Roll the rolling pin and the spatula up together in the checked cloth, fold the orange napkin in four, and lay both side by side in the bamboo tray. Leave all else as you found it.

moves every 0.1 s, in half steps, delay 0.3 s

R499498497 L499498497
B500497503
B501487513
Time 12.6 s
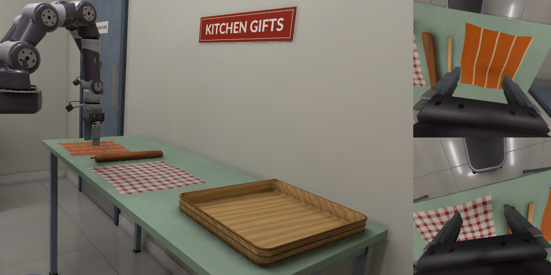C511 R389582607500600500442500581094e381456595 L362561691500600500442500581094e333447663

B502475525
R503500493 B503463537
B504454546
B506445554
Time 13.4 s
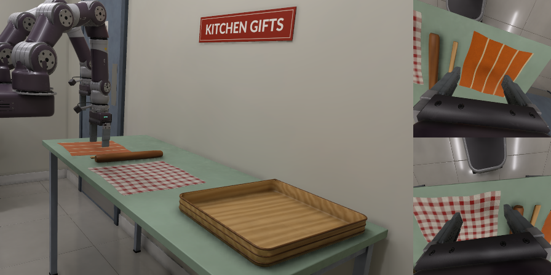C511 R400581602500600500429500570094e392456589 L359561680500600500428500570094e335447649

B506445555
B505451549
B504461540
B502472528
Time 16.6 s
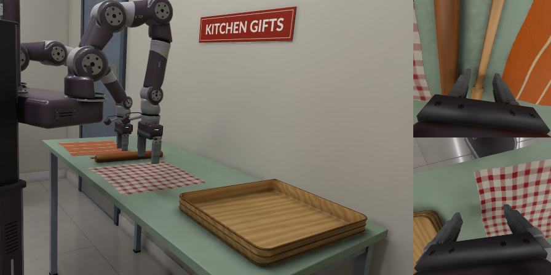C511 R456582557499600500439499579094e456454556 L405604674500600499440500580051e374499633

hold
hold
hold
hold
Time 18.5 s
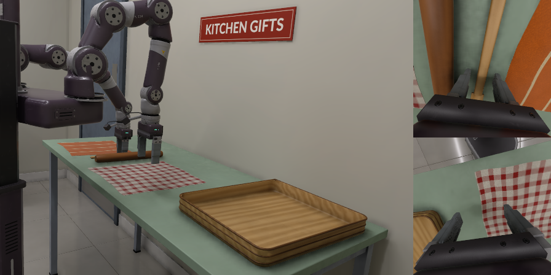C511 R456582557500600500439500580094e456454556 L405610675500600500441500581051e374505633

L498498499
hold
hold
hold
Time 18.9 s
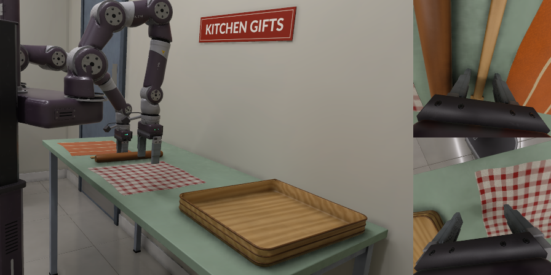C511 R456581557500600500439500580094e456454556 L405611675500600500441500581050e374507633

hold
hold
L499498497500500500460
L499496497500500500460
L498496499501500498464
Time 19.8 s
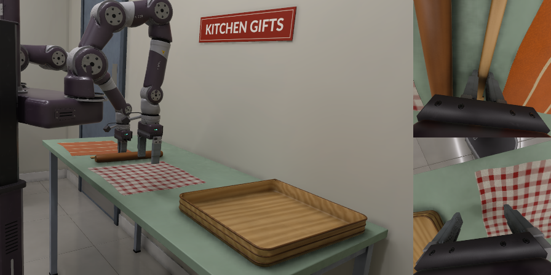C511 R456582557500600500439500580094e456454556 L405611674500600500441500580021e374507633

hold
L498486499
L500474496
L504456486
L511440476
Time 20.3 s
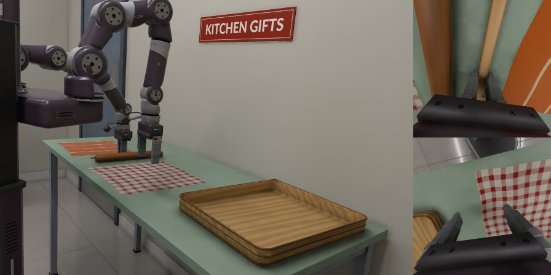C511 R456582557500600500439500580094e456454556 L405611675500600500441500580021e374507633

L520440456
L530450439
L540470424
L547486414
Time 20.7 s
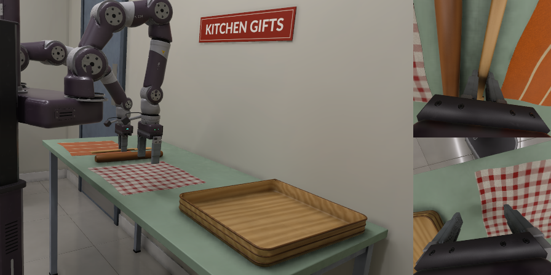C511 R456582557500600500439500580094e456454556 L407603672501600501441500580021e376497632

L547496407498498499500
L547498407498498499500
L547498407
L548500410
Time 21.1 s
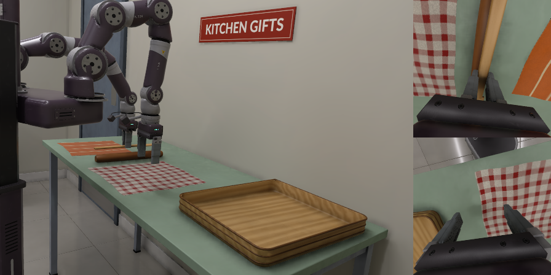C511 R456582557500600500439500580094e456454556 L415596657500600501441499580021e382486624

L543508416
L539518425498498499500
L530534441
L519544458
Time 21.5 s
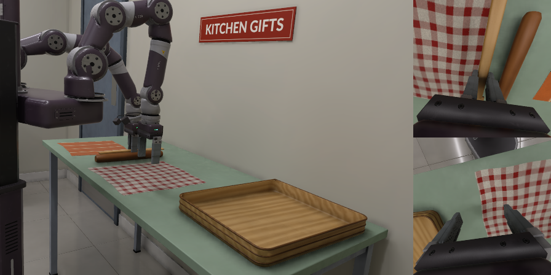C511 R456582557500600500439500580094e456454556 L427596637500600501440500580021e390484612

L512538475
L506526483
L502512492
hold
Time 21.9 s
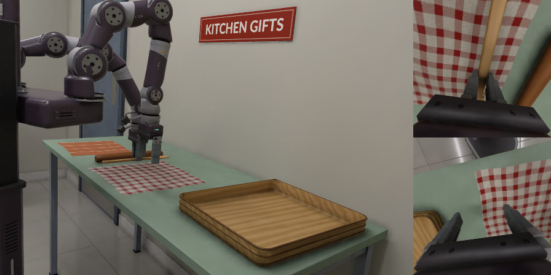C511 R456582557500600500439500580094e456454556 L434603624500600500439500579021e396490605

hold
hold
L500504500500502500500
L503512499500504500500
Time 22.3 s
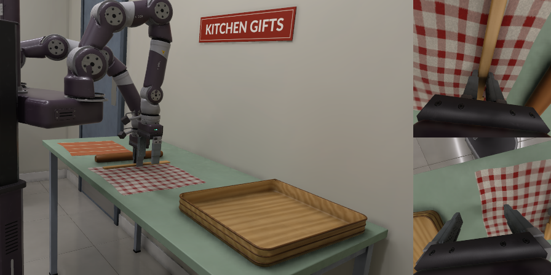C511 R456582557500600500439500580094e456454556 L435606622500600500439500579021e397494604

L503516499502504501500
L504514502
L502508501
L500502500501502498513
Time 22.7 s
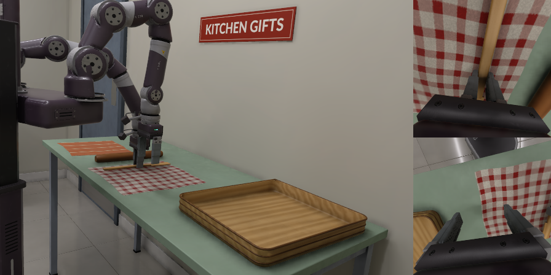C511 R456582557500600500439500580094e456454556 L436609622500600500441500580021e397495604

L496498498
L496496498
L498496499
hold
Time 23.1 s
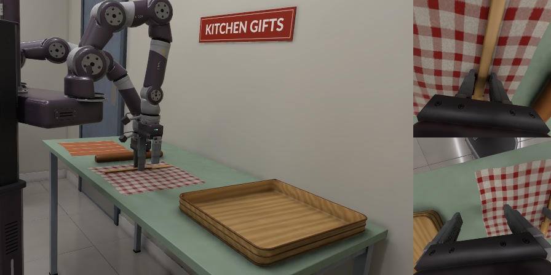C511 R456582557500600500439500580094e456454556 L436610622500600501442499581034e398498603

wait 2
L497486501
L495472506
L487456523
L479446541500500500511
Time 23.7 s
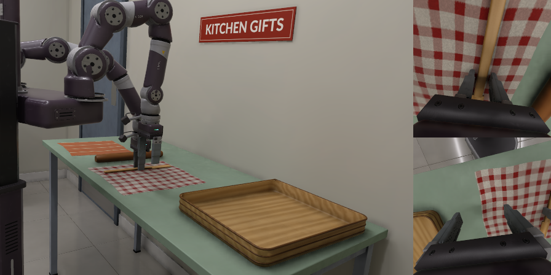C511 R456582557500600500439500580094e456454556 L436610622500600501442499581034e398498603

L470448561
L463460575499498502511
L458478586
L457492593500498500509
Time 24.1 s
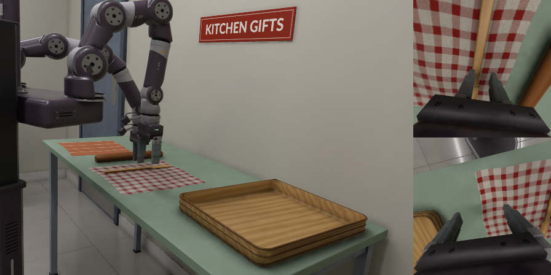C511 R456582557500600500439500580094e456454556 L434602627500600501442500581044e395490606

L458502591
L461504585502498501510
L468502564502496501500
L480502539
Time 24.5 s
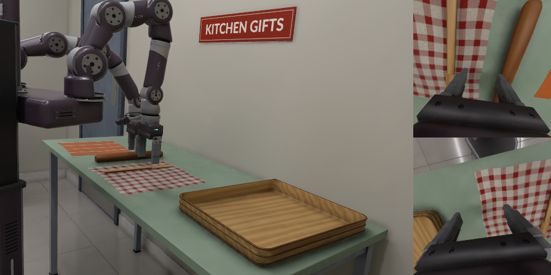C511 R456582557500600500439500580094e456454556 L426596646500600500441500580064e388488617

L490500517
hold
hold
L498498499
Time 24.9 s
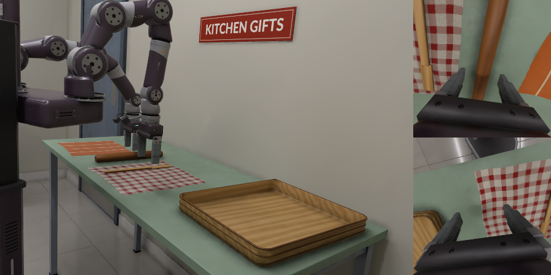C511 R456582557500600500439500580094e456454556 L419597660500600500439500579074e383492624

L498500499
L498506499
L497516497
L497526497
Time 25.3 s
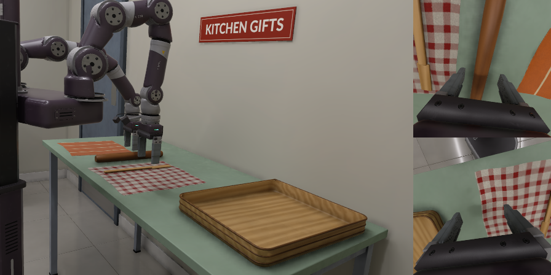C511 R456582557500600500439500580094e456454556 L419597661500600500439500579074e383492625

L497534497
L499536497
L499538497
L498530499
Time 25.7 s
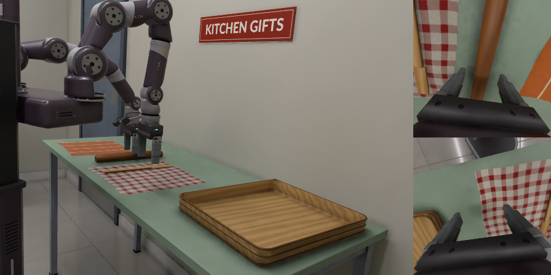C511 R456582557500600500439500580094e456454556 L419602660500600500439500579074e383496625

L496520498501500498460
L496510498501500498460
L498504499500500500460
L498500499500500500460
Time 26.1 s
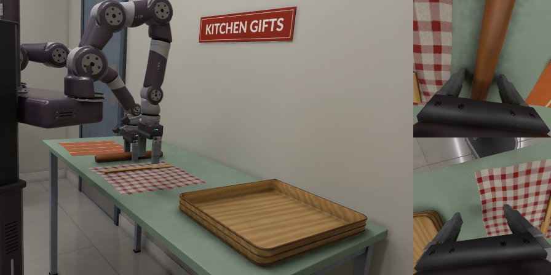C511 R456582557500600500439500580094e456454556 L419609660500600500439500579074e384503625

hold
hold
hold
hold
L498490499
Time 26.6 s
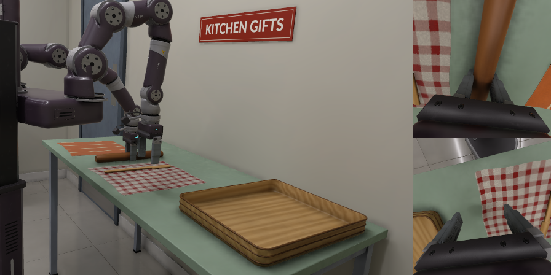C511 R456582557500600500439500580094e456454556 L419611660500600500439500579037e383505625

L499480497
L504462486
L512454470
L524456449
L531470428498502499500
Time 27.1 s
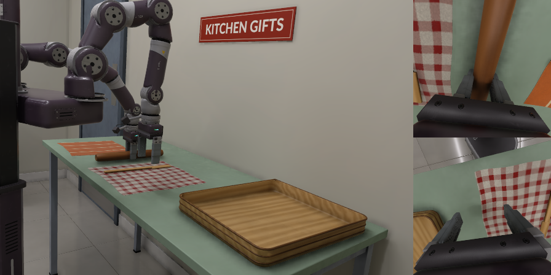C511 R456582557500600500439500580094e456454556 L419608660500600500439500579037e384503625

L537484420
L539492415
L542496414500502500500
L539498415
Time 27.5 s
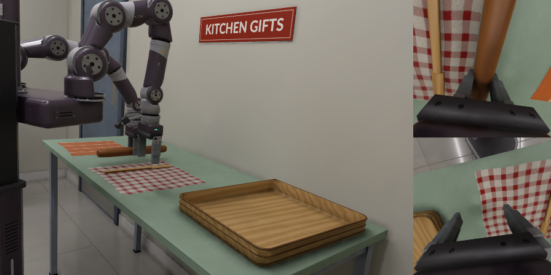C511 R456582557500600500439500580094e456454556 L425601647500600500440500580037e387493619

L539500417498502499500
L538502418498502499500
L533510429
L525518441
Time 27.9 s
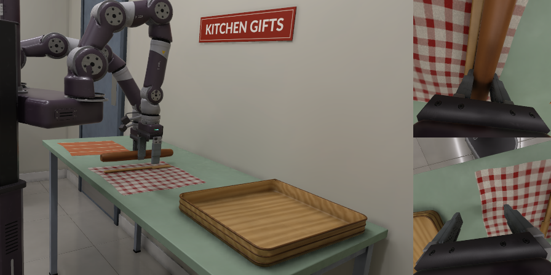C511 R456582557500600500439500580094e456454556 L435601629500600501440499580037e394491608

L517520459
L508514477
L502506490
hold
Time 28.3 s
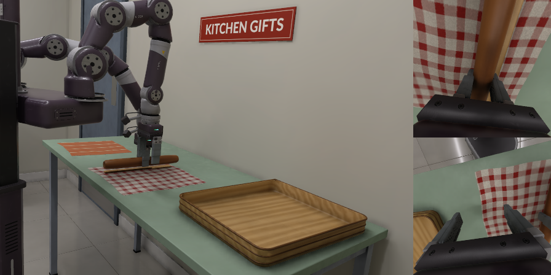C511 R456582557500600500439500580094e456454556 L442604615500600500441500581037e399494598

hold
hold
L496504500
L496512500
L496516500
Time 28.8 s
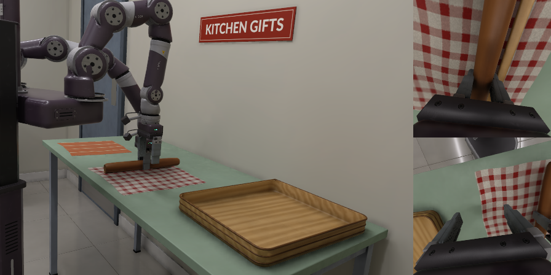C511 R456582557500600500439500580094e456454556 L443606613500600500441500581037e400496597

L497514501
L497506501
L496500500500500500513
hold
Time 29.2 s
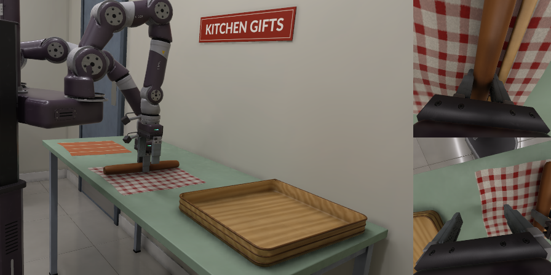C511 R456582557500600500439500580094e456454556 L443609613500600500441500581037e400499597

L498496499
hold
hold
hold
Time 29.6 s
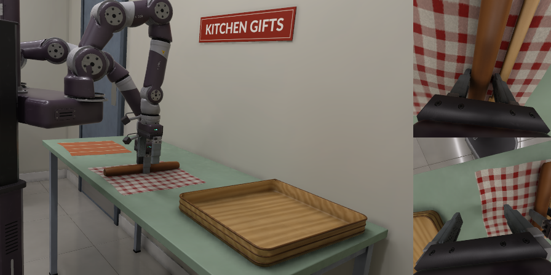C511 R456582557500600500439500580094e456454556 L443610613500600500441500581050e400500597

hold
hold
R496500518 L496488498
R494504541500500500495 L496476498
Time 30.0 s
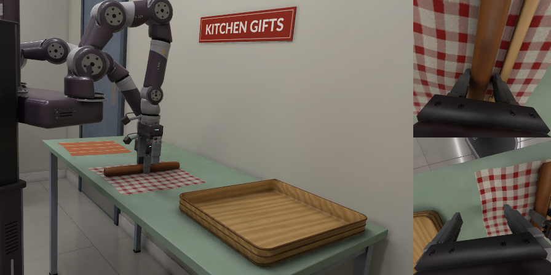C511 R456582557500600500439500580094e456454556 L443610613500600500441500581050e400500597

R492510575 L493462501
R492514604500502500487 L488452503
R491516619 L469458505
R489516623503500499478 L452470509
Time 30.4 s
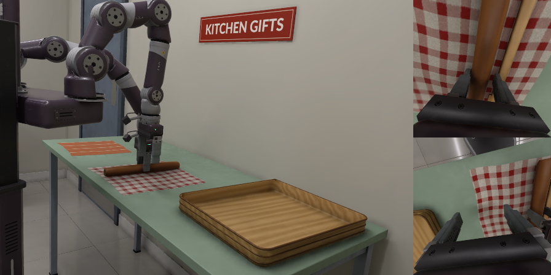C511 R455583563499600500439500580094e455455560 L443607613500600500441500581050e400497597

R490514627 L435480512
R490514632501500498491 L425488514
R488516631 L423496515
R489516629503502499491 L425502514
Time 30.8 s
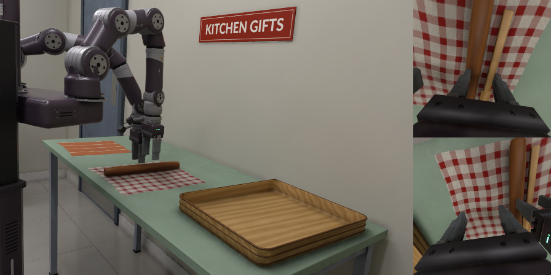C511 R453587589500600499440500580072e447460576 L435599615501600500441500581050e398486598

R490518626 L425508514
R489522623504500502493 L425512514502500501497
R490526617 L428514513
R492530607503500499500 L435514512
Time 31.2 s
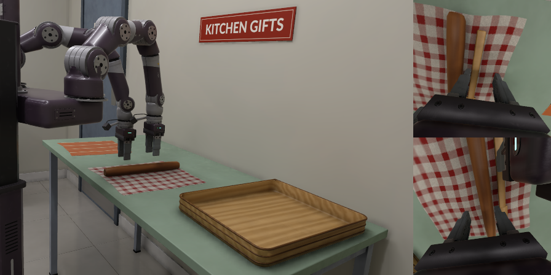C511 R451591617501600499441501580054e439469589 L419598618501600500441501581050e392479603

R492534598 L449510510
R495534588 L466506506e495502520
R496526566 L482502501
R499516541
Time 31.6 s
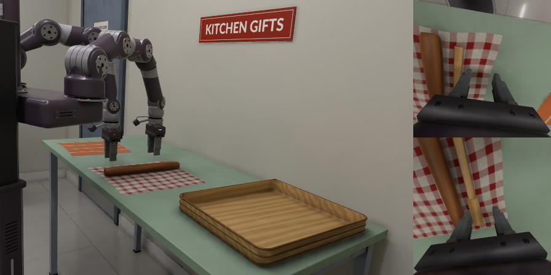C511 R449597642500600499441501580047e435484598 L404602621501600500441500581047e387478608

R498506519
hold
hold
L498500499
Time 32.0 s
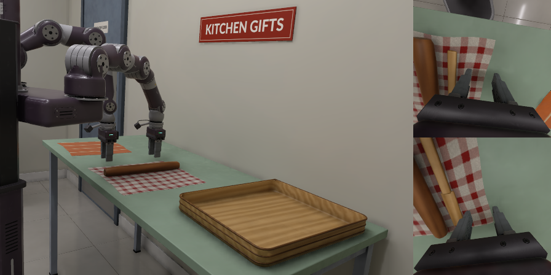C511 R448602655500600499441501581047e433501602 L401602621500600500441500581047e386477610

hold
hold
R501498498
R501498498 L501498498
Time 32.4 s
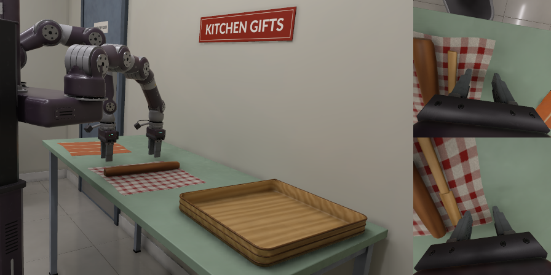C511 R447602655500600500441500581047e433502603 L401602621500600500441500581047e386477610

R501498498
L498500499
hold
hold
R495506497 L499506497498498499500
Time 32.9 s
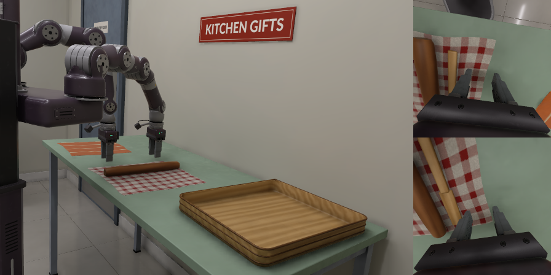C511 R448602655500600500441500581047e433502602 L401602621500600500441500581047e387478610

R493516497498498499500 L497516497
R492526498 L495524496496498498500
R491530500498498499500 L496530494496496498500
R495528497 L498528495
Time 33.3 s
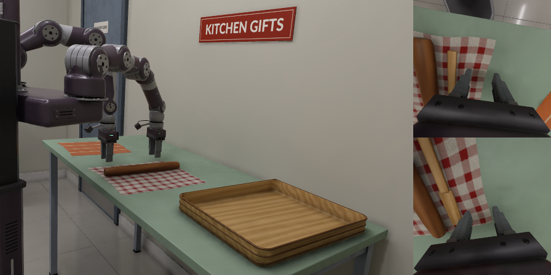C511 R448603655500600500441500581047e433502603 L401603621500600500441500580047e387478611

R499520497 L499522497
R499514497501500498500 L498514499
R499508497 L498508499
hold
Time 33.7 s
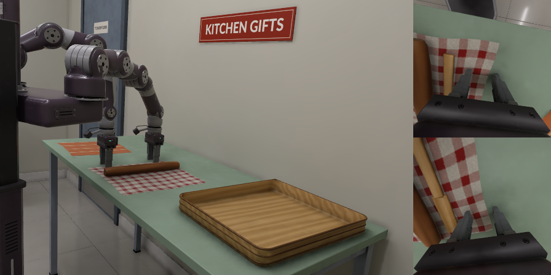C511 R446610655501600498440502580047e432510603 L401610620501600498439502579047e387484612

hold
L498504499
L498502499500500500500
hold
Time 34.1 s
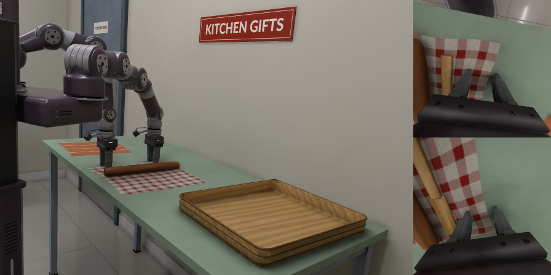C511 R446611655501600499440502580047e432512602 L401611620501600498439502579047e387486612

R498506499500500500460 L498502499500500500460
R497506497500500500460 L498502499500500500460
R495506496500500500490 L496502498500500500467
R497506497500500500495
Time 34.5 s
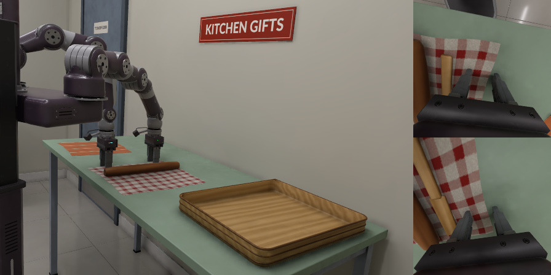C511 R446611655501600498440502580047e432512602 L401611620501600499439502579047e388486612

R497506497
hold
hold
hold
